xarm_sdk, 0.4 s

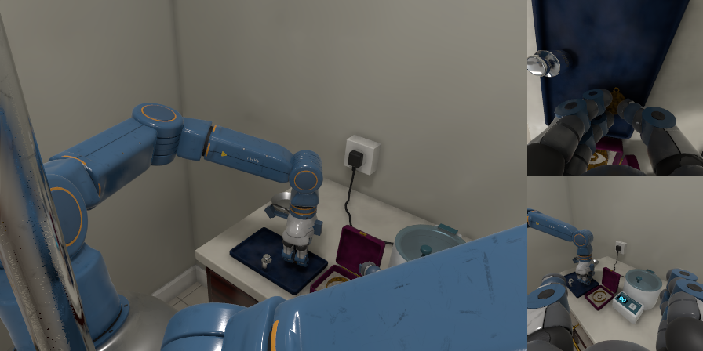R 395 -209 263, 75 66 -7, 66 -75 1, 115, tips 0 -72 116, 15 70 117, -15 70 117. L 537 99 31, 0 0 -100, 96 27 0, 4, tips 0 14 116, 16 -13 119, -16 -12 119. Camera -118 -349 716, 65 56 -52, 65 -76 1
right.set_servo_cartesian([395.2, -209.4, 262.9, 171.4, -85.9, 50.1])
right.set_gripper_position(850)
right.move_thumb(0.0, -71.6, 115.8)
right.move_index(15.3, 70.4, 117.4)
right.move_middle(-15.3, 70.4, 117.4)
left.set_servo_cartesian([537.1, 98.6, 31.0, -180.0, -0.3, 105.9])
left.set_gripper_position(32)
left.move_thumb(0.0, 14.5, 116.1)
left.move_index(15.8, -12.8, 118.7)
left.move_middle(-15.9, -12.2, 118.6)

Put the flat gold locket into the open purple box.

right.set_servo_cartesian([395.3, -209.4, 263.0, 171.3, -85.9, 50.2])
left.set_servo_cartesian([536.9, 98.7, 49.9, -182.6, -3.8, 92.6])
left.set_gripper_position(0)
left.move_thumb(0.0, 6.6, 111.8)
left.move_index(14.8, -5.6, 115.0)
left.move_middle(-14.8, -5.6, 115.0)
